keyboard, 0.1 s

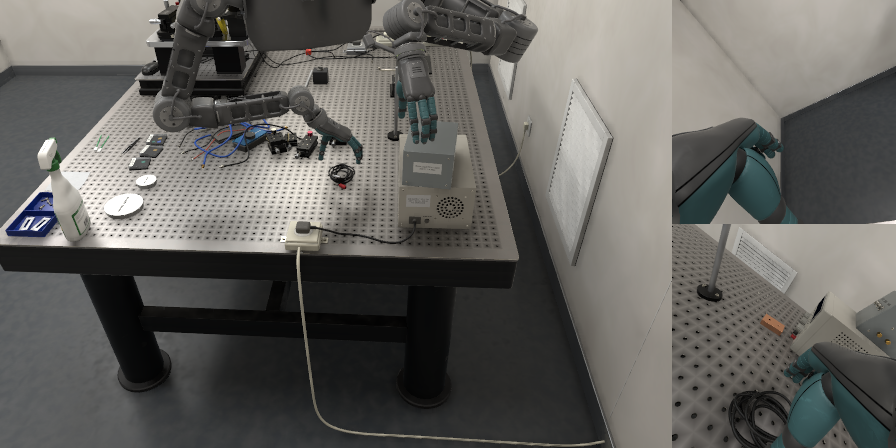R -25 870 1465, -1 100 0, 100 1 -4, 96, tips 15 -10 123, 21 104 125, 4 104 125, -13 105 122. L 138 572 1086, 0 100 0, -21 0 98, 96, tips 15 12 123, 21 -106 124, 4 -106 125, -13 -107 122. Base. Camera 941, -2 61 79, 100 4 0

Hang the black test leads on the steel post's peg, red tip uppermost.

R> f5 x5 thumb 0 1 1 middle 0 1 0
